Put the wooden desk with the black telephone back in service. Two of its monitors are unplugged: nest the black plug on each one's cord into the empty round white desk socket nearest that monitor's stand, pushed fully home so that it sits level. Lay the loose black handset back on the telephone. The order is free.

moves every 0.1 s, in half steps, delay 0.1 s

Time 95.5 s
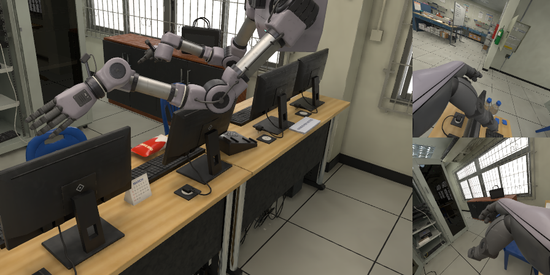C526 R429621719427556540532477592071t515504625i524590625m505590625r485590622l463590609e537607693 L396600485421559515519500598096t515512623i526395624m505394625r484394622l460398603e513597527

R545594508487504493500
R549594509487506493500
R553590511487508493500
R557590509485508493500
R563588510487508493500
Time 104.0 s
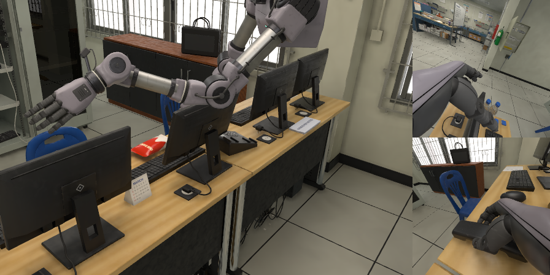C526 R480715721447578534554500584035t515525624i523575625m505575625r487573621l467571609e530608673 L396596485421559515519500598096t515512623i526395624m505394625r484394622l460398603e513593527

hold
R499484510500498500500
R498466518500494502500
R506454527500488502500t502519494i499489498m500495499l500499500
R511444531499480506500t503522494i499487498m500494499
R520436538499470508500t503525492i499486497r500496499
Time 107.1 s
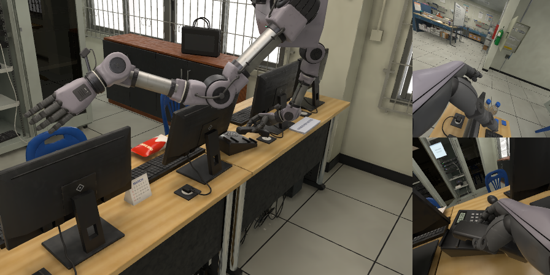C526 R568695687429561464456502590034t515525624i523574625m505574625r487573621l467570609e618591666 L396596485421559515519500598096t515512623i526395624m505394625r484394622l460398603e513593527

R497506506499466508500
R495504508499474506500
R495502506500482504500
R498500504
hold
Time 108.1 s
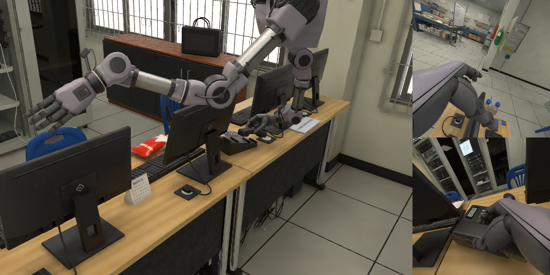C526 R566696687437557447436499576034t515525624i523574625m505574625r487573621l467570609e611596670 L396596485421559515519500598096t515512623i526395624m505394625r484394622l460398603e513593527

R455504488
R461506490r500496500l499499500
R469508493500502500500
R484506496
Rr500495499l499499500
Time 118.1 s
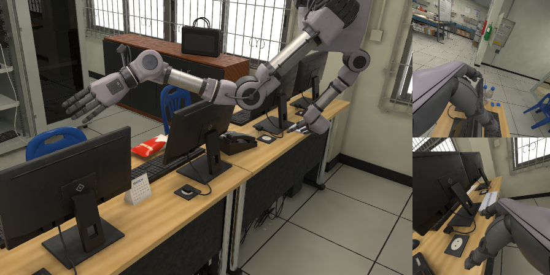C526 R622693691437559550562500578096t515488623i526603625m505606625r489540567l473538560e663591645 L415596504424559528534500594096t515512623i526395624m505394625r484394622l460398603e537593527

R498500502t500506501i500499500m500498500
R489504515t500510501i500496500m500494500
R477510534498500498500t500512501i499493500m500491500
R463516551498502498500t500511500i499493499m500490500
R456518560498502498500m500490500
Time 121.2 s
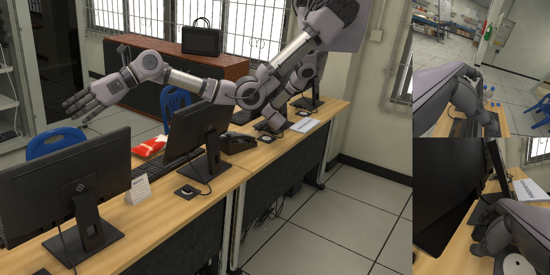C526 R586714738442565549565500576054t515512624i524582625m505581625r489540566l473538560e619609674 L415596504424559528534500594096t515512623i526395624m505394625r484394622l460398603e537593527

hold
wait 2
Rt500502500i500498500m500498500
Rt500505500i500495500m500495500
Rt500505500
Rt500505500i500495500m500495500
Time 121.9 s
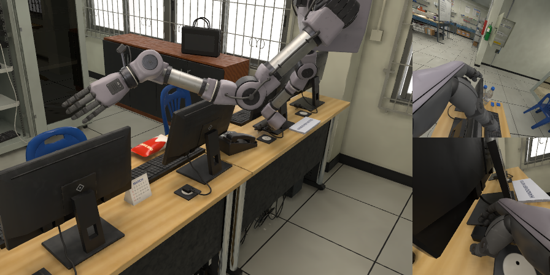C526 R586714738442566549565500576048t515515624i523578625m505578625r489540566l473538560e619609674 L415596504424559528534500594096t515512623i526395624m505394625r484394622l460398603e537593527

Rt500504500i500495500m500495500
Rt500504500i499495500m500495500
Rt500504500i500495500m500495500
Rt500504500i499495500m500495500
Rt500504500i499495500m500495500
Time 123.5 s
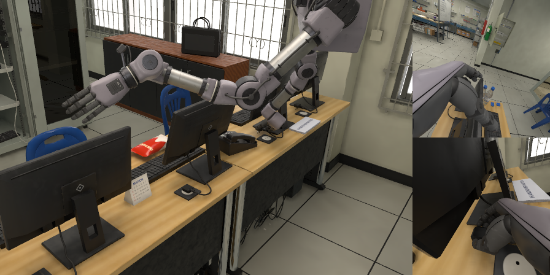C526 R586714738442565549565500576030t515523624i522568625m505568625r489540559l473538554e619609674 L415596504424559528534500594096t515512623i526395624m505394625r484394622l460398603e537593527

R503484492
R508470483r500501499l500501498
R517472465498500498500
R521484450494498495500
R522494436492498495500r500501499l500501499
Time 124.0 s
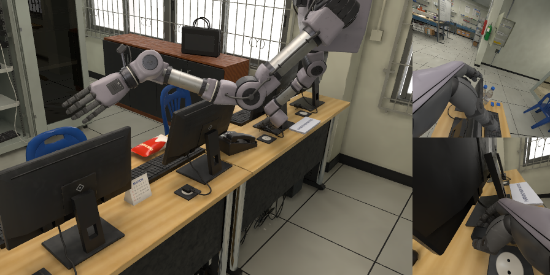C526 R589709731444568548565500576030t514523624i522568625m505568625r488542557l472539551e632605674 L415596504424559528535500594096t515512623i526395624m505394625r484394622l460398603e537593527

R524500434492496495500
R523504444
R518506456496498500500
R509504473
hold
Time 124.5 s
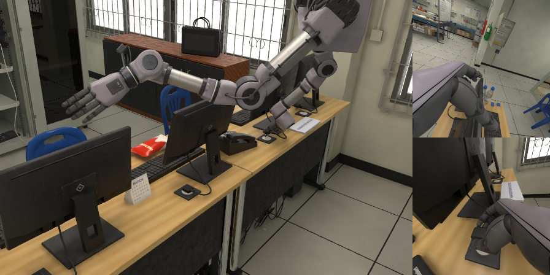C526 R594709718444571544563502577030t514523624i522568625m505568625r488543556l472540551e639604669 L415596504424559528534500594096t515512623i526395624m505394625r484394622l460398603e537593527

hold
hold
hold
R500504500498502500500
R500508500
R500508502t505531489m500485494
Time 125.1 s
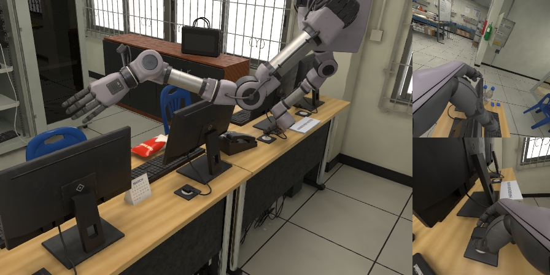C526 R594710718445571543564503577030t514523624i522568625m505568625r488543556l472540551e639604668 L415596504424559528534500594096t515512623i526395624m505394625r484394622l460398603e537593527

R500508500
R500508500
R500508500
R500508500
R500506500500502498500
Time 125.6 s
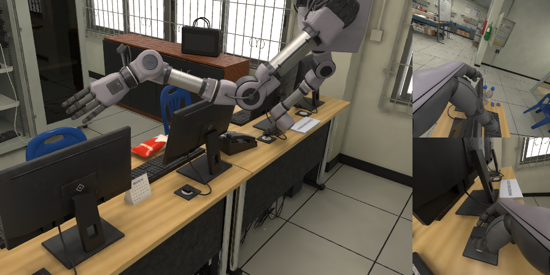C526 R594712718445571543564503577030t515523624i522568625m505568625r488543556l472540551e636605667 L415596504424559528534500594096t515512623i526395624m505394625r484394622l460398603e537593527

R500504500t503532489i499482495m500483494
hold
hold
hold
R500508500500500502500t504539485i498479493m500480492
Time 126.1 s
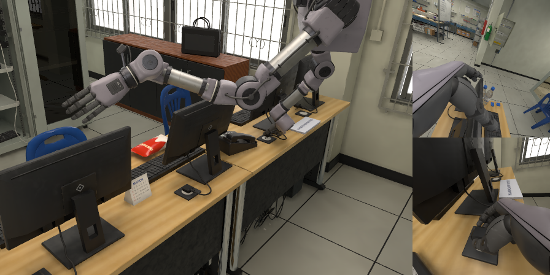C526 R594713718446572544564503576030t515523624i522568626m505568625r488543556l472540551e636606667 L415596504424559528534500594096t515512623i526395624m505394625r484394622l460398603e537593527

R500514498t507552472i498470488m500473487
R500518498502500502500t507554470i497469487m500472486
R500518498m500471486
R502518498502500502500t508555469
R500522500t508556468i497468486m500470485
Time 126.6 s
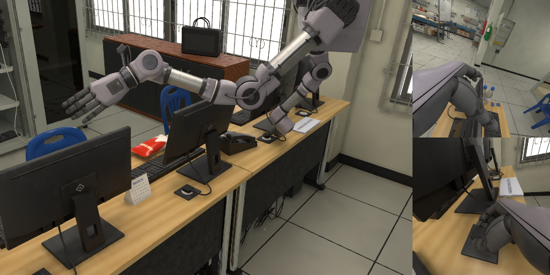C526 R594715718444570544564503577029t515523624i522567626m505567625r488543556l472540551e633607666 L415596504424559528534500594096t515512623i526395624m505394625r484394622l460398603e537593527

R500526498502502502500
R498526498
R498522498500500498500
R498520498500500496500
R496518496502502496500
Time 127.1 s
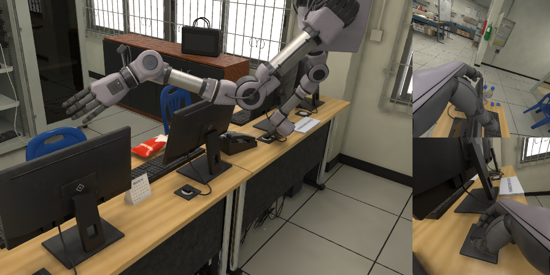C526 R594717718443568546564501577029t515521624i522565625m505565624r488543556l472540551e629609664 L415597505424559528534500594096t515512623i526395624m505394625r484394622l460398603e537593527

R496518496
hold
R498518498496502500500
hold
hold
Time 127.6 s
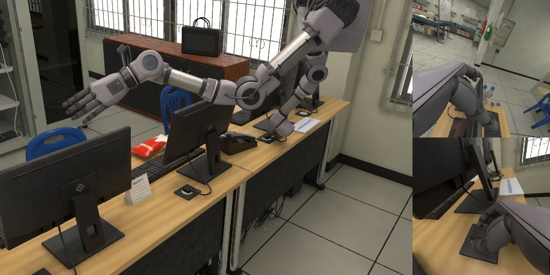C526 R594717718444568547564500577029t515521624i522564625m505565624r488543556l472540551e628609664 L415597505424559528534500594096t515512623i526395624m505394625r484394622l460398603e537593527

R498512498496500500500
R500504500494500499500
R500500500494502499500
R500496500496502498500
R500496500
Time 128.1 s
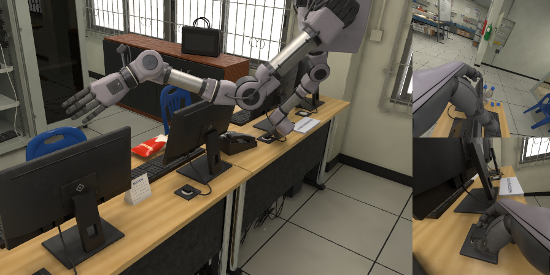C526 R594716718445570545565502576029t513521624i522565625m505565624r488543556l472540551e631608665 L415596504424559528534500594096t515512623i526395624m505394625r484394622l460398603e537594527

hold
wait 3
Rt504534489i499484495m500485494
Rt501500500i500499500m500499500
Rt500499500i500501500m500501500
R500498500
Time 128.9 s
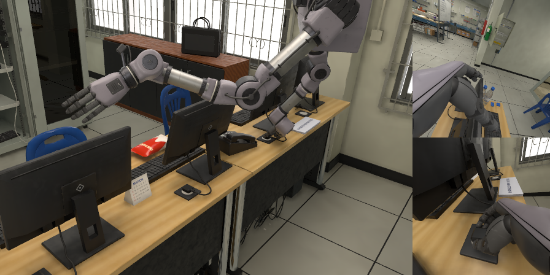C526 R595716718445571545565502576032t513519625i522566626m505566625r488543556l472540551e631608666 L415596504424559528534500594096t515512623i526395624m505394625r484394622l460398603e537593527

R500498500t500501500i500501500
Rt500500499m500501500
Rt500497499i500504499m500504499
Rt502496500i501508500m500509500r500498505l500499504
Rt502496500i501510500m500510500r500499505l501497505
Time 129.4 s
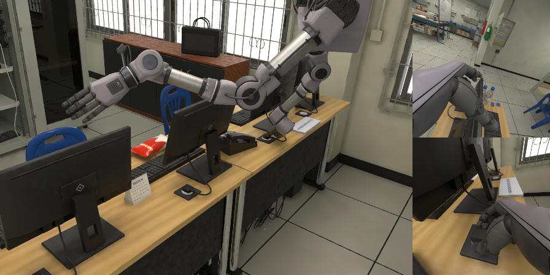C526 R594716718445570545565502576036t512517624i522568625m505569625r488543556l472540551e632608666 L415596504424559528534500594096t515512623i526395624m505394625r484394622l460398603e537593527

Rt502499500m500506500r500499505l501498506
Rt501501500i500503500m500502500r500499505l500499505
Rt501502500r500499505
Rl500500502
hold
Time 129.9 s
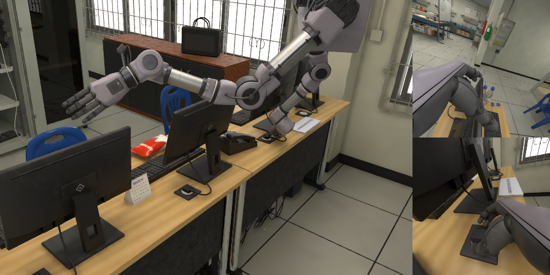C526 R594716718445570545565502576047t515515624i523577625m505578625r489540564l473538558e632608666 L415596504424559528534500594096t515512623i526395624m505394625r484394622l460398603e537593527

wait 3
R500498500
R502490500
R504474498
R515464487502500502500
R531462471504498504500
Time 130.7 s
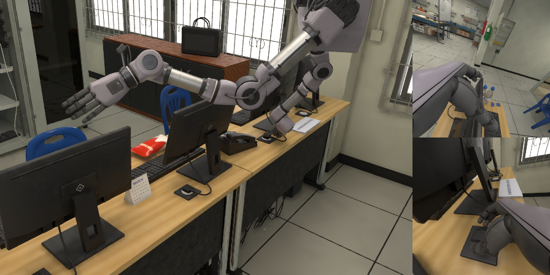C526 R595712718445571545565502576047t515516624i523577625m505578625r489540566l473538559e638605667 L415596504424559528534500594096t515512623i526395624m505394625r484394622l460398603e537593527

R549466452505498507500
R560468443509498507500
R562466440511498509500
R558464441511498511500
R549466452509498511500
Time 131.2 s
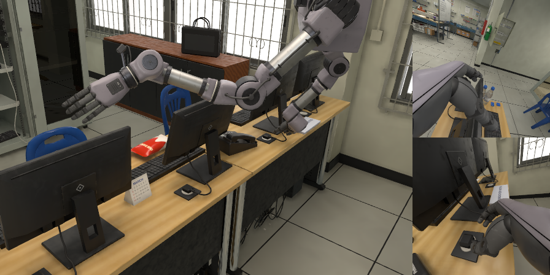C526 R607704707441565548564501577047t515516624i523577625m505578625r489540566l473538559e650600659 L415596504424559528534500594096t515512623i526395624m505394625r484394622l460398603e537593527

R535472465507498509500
R520480478506498505500
R509490489504500502500
hold
hold
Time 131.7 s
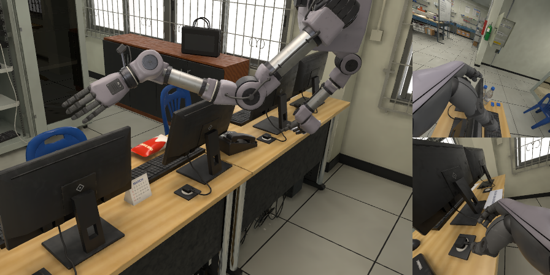C526 R615697699437559551563500578047t515516624i523577625m505578625r489540566l473538559e658596651 L415596504424559528534500594096t515512623i526395624m505394625r484394622l460398603e537593527

hold
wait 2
B498496500
B494490500
B489482500
B484474500
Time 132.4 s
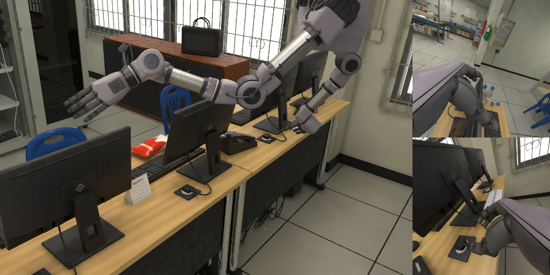C526 R617697702437559551563500578047t515516624i523577625m505578625r489540566l473538559e660596654 L417596508424559528534500594096t515512623i526395624m505394625r484394622l460398603e540593531

B480467500
B476461500
B472456500
B469450500
B466446500
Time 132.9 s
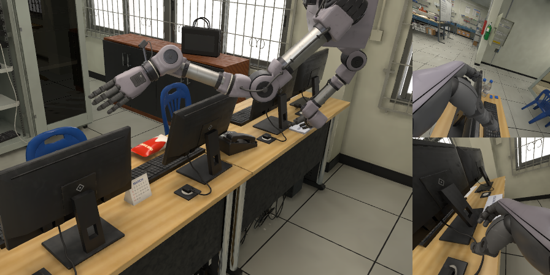C526 R629697719437559551563500578047t515516624i523577625m505578625r489540566l473538559e670596669 L430596525424559528534501594096t515512623i526395624m505394625r484394622l460398603e550593545

B464443500
B462439501
B462439501
B461438500
B461439500
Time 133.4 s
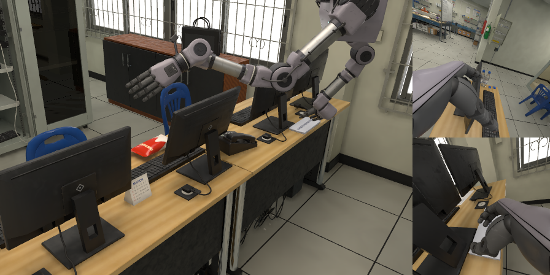C526 R651697749437559551563500578047t515516624i523577625m505578625r489540566l473538559e691596698 L451596554424559527534500594096t515512623i526395624m505394625r484394622l460398603e571593574

B462440500
B463441500
B465444500
B468449500
B470452500
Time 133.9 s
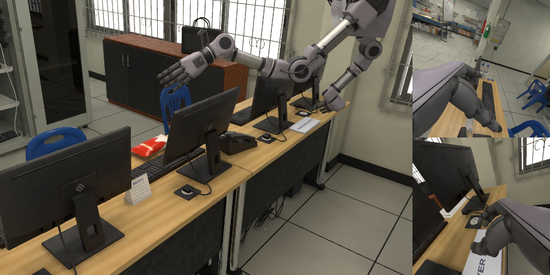C526 R672697778437559551563500578047t515516624i523577625m505578625r489540566l473538559e713596728 L473597584424559527534500594096t515512623i526395624m505394625r484394622l460398603e593593604

B474458500
B478464500
B481470500
B486477500
B491485500
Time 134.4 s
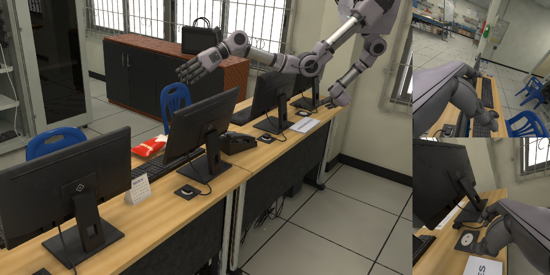C526 R686697798437559551563500578047t515516624i523577625m505578625r489540566l473538559e729596750 L487597603424559527534500594096t515512623i526395624m505394625r484394622l460398603e609593626

B496493500
hold
hold
hold
hold
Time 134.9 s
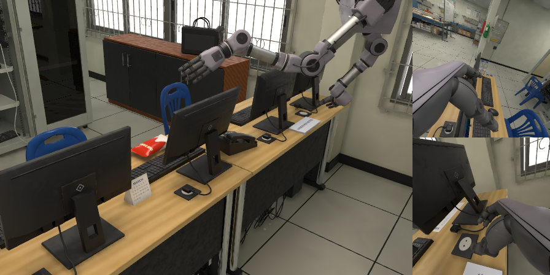C526 R687697799437559551563500578047t515516624i523577625m505578625r489540566l473538559e730596751 L488596605424559527534500594096t515512623i526395624m505394625r484394622l460398603e610593628

R490504519t500499500i500501500m500501500
R476510542498500498500t500496500i500505500m500505500
R464514563496502496500t500493500i501508500m500507500
R457518572496502496500
R454520578496502496500
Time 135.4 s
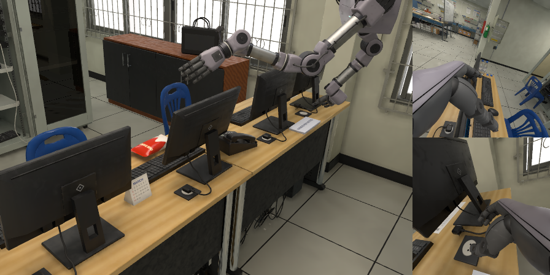C526 R681700811439561550563500577059t515510624i524584625m505584625r489540566l473538559e725598760 L488596605424559527534500594096t515512623i526395624m505394625r484394622l460398603e610593628

R454520580496502496500
R456518578495502493500
R461516571495502493500
R468514557
R476510542498502498500
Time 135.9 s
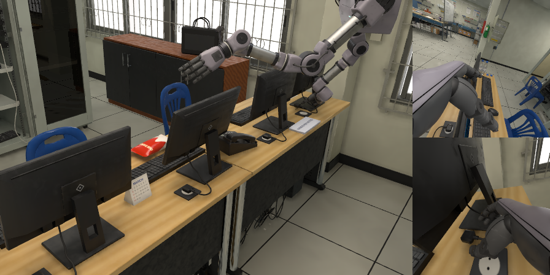C526 R670705830442565549564500577061t515509624i524585625m505585625r489540566l473538559e712602773 L488596605424559527534500594096t515512623i526395624m505394625r484394622l460398603e610593628

R488506521
hold
hold
hold
hold
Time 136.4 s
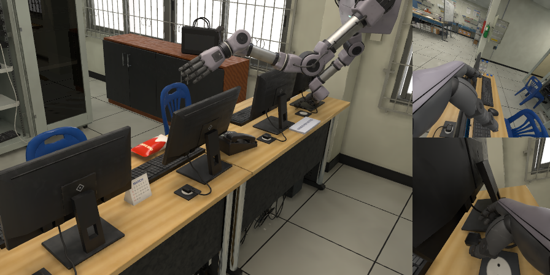C526 R669706832442565549565500576061t515509624i524585625m505585625r489540566l473538559e710603775 L488596605424559527534500594096t515512623i526395624m505394625r484394622l460398603e610593628

R485506513t500503500i500498500m500499500
R472512523t500506500m500498500
R470520523t501519499i499491500m500492500r500500498l500500499
R481526514t500501500i500498500m500498500r500500501l500500501
R491530505t500495500r500500501l500500501
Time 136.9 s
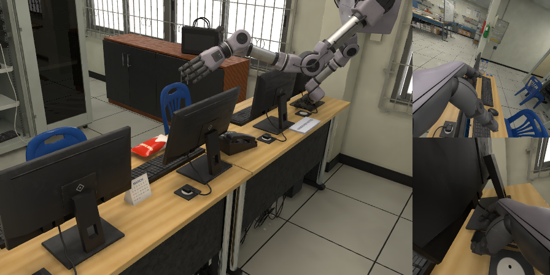C526 R664710837442565549565500576043t516521624i523579625m505579625r489540565l473538559e702606775 L488596605424559527534500594096t515512623i526395624m505394625r484394622l460398603e610593628

R496528502
R500518500
R500508500
hold
hold
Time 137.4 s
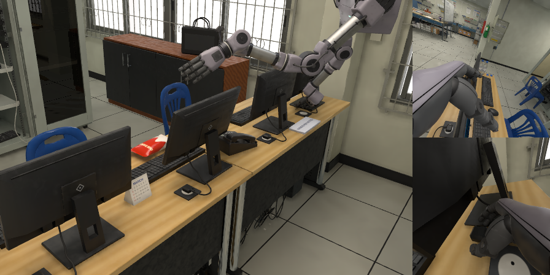C526 R663714837442565549565500576055t515512624i524582625m505582625r489540566l473538560e695608774 L488596605424559527534500594096t515512623i526395624m505394625r484394622l460398603e610593628

hold
Rt500504500i500497500m500497500
Rt500506500i500495500m500496500
Rm500496500
Rt500504500i500495500m500496500
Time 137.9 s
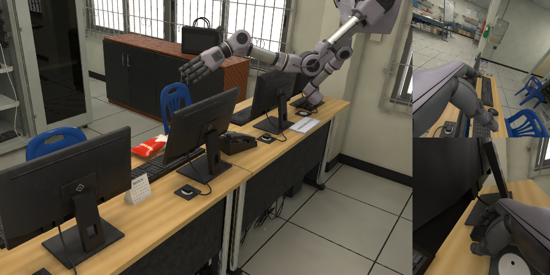C526 R663714837442565549565500576047t515516624i523578625m505579625r489540566l473538560e695608774 L488596605424559527534500594096t515512623i526395624m505394625r484394622l460398603e610593628

Rt500504500i500495500m500496500
Ri500495500m500496500
Rt500503500i500495500m500496500
Rt500503500i500495500m500496500
Rt500503500i500495500m500496500
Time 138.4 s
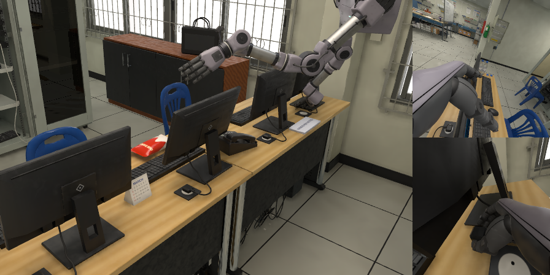C526 R663714837442565549565500576035t515521624i523570625m505572625r489540566l473538560e695608774 L488596605424559527534500594096t515512623i526395624m505394625r484394622l460398603e610593628

Rt500504500i500499500m500496500
Rt500499500i500501500m500496500
Rt500506499i500496499m500498499l500500499
Rt501518496i499490498m500493498r500500497l500500498
Rt502529491i499485496m500488495l500500497
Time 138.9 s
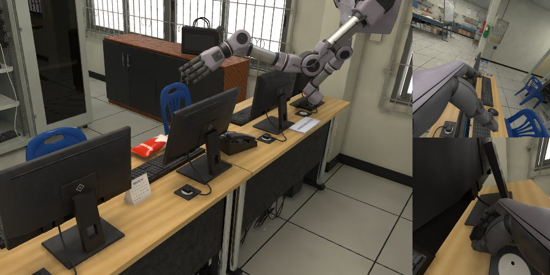C526 R663714837442565549565500576032t515522624i522569625m505569625r489540565l473538559e695608774 L488596605424559527534500594096t515512623i526395624m505394625r484394622l460398603e610593628

Rt503531490i499484496m500487495r500500497
Ri499483495m500485495r500500497l500500498
Rl500500498
Rr500500497l500500498
Rr500500497l500500498
hold
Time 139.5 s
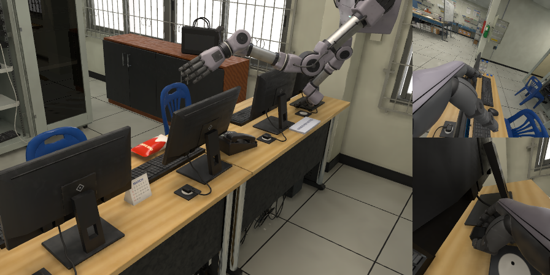C526 R663714837442565549565500576030t515523624i522568625m505569625r489540560l473538555e695608774 L488596605424559527534500594096t515512623i526395624m505394625r484394622l460398603e610593628

Rt504530490r500501497l500501498
R502490496
R505476488
R510470475498500498500m500486494r500501499l500501498
R514476459496500498500
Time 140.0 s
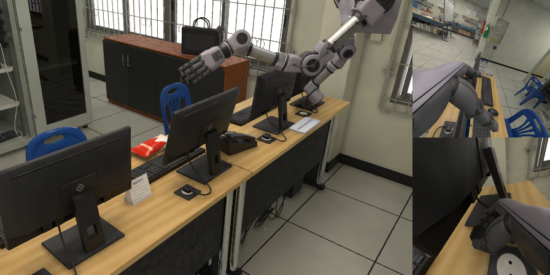C526 R664710834443566549565500576030t515523624i522568625m505569625r488542556l473539552e703606774 L488596605424559528534500594096t515512623i526395624m505394625r484394622l460398603e610593628

R517488445494498497500
R520496436494498497500
R520502440494498499500
R517506447496498500500
R511506467
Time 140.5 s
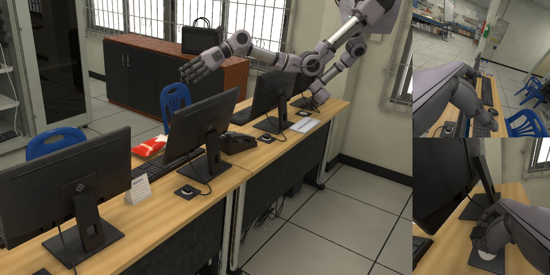C526 R669709820444569545564502577030t515523624i522568625m505569625r488542556l472539551e712603770 L488596605424559527534500594096t515512623i526395624m505394625r484394622l460398603e610593628

R506504482
hold
hold
hold
R500504500
R500506500498500500500
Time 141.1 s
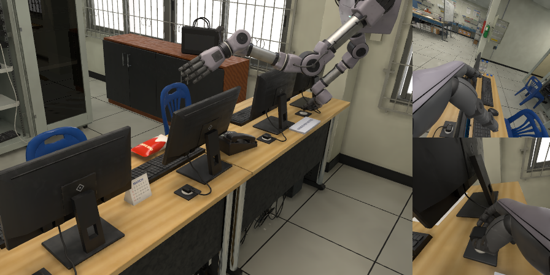C526 R670709817444569545564502577030t515523624i522568625m505569625r488542556l472539551e713604767 L488596605424559527534500594096t515512623i526395624m505394625r484394622l460398603e610593628

R500508500
R500508500
R500508500
R502508498
R502508500
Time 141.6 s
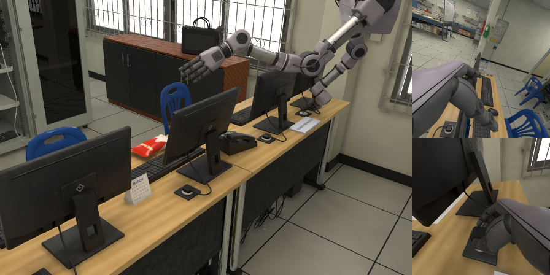C526 R670711817444570544564503577030t515523624i522568625m505569625r488542556l472539551e711605767 L488596605424559527534500594096t515512623i526395624m505394625r484394622l460398603e610593628

R500508500
hold
Rt503532489i498482495m500485495r500501500l500501500
hold
hold
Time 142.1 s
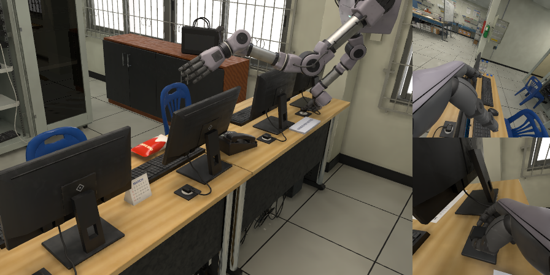C526 R670713817444570544564503577030t515523624i522568626m505569625r488543556l472540551e710605766 L488596605424559527534500594096t515512623i526395624m505394625r484394622l460398603e610593628

R500508500t505546479i498474490m500477490
R500514500502500502500t507553471i497469487m500473487
R502516500t508554470
R502518500502500502500t508555469i497469487m500472486
R500518500502502502500i497468486
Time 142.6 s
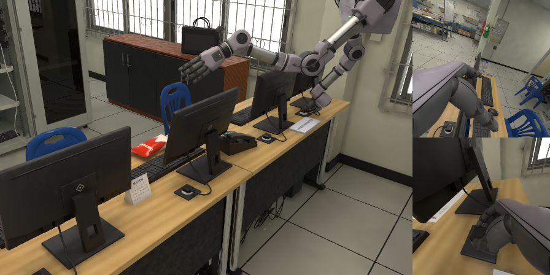C526 R670715817443569545564503577029t515524624i522567626m505568625r488543556l472540551e707607765 L488596605424559527534500594096t515512623i526395624m505394625r484394622l460398603e610593628

R500520500502502502500t508556468i497467486m500471486
R500524500502500500500
R500524500502500500500
R498520500502500498500
R498518498502502496500
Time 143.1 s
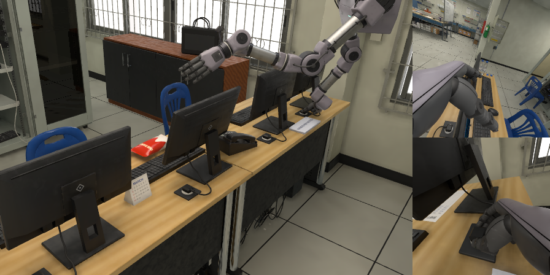C526 R670717817441566546563502577029t515521624i522565625m505565624r488543556l472540551e703609763 L488596605424559527534500594096t515512623i526395624m505394625r484394622l460398603e610593628

R496518496502502496500
hold
R496516498
R498516498496502500500
hold
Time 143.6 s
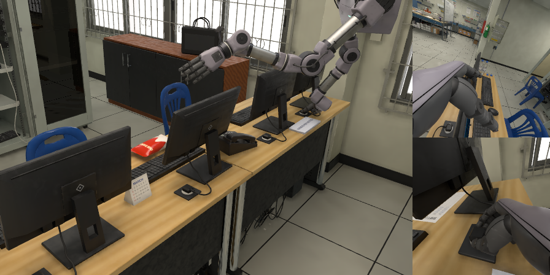C526 R670717817443566548564499577029t515521624i522565625m505565624r488543556l472540551e702610762 L488597605424559527534500594096t515512623i526395624m505394625r484394622l460398603e610593628

hold
R498510500496500500500
R500504500494500499500
R500500502494502499500
R500494502496502500500
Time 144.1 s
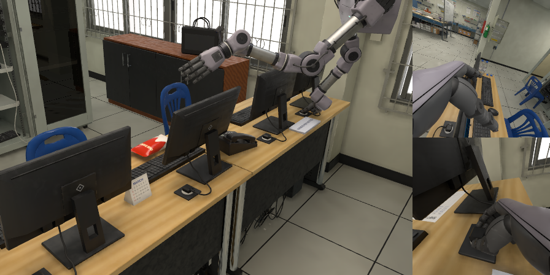C526 R670716818443568546564501577029t514521624i522565625m505565624r488543556l472540551e704609764 L488597605424559527534500594096t515512623i526395624m505394625r484394622l460398603e610593628

Rt509559467i497468486m500473486
hold
hold
Rt510560466m500471485
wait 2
Rt509555472i498473488m500476488
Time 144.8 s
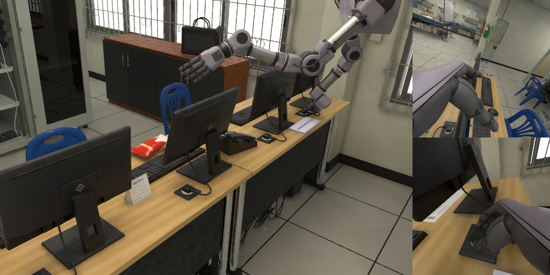C526 R670716818443568546565502576029t512521624i522565626m505565625r488543556l472540551e705608764 L488596605424559527534500594096t515512623i526395624m505394625r484394622l460398603e610593628

Rt505529492i500494498m500496497r500498504l500499503
Rt503492501i502520501m500520501r500499506l501498506
Rt503478500i503529499m500527500r500498508l500499506
R504498504500498498500t503474499i503530498m500528500r500498507l500499505
R502500500t501482498i501514498m500513499l500499503
Rt500495500i500502500m500503500
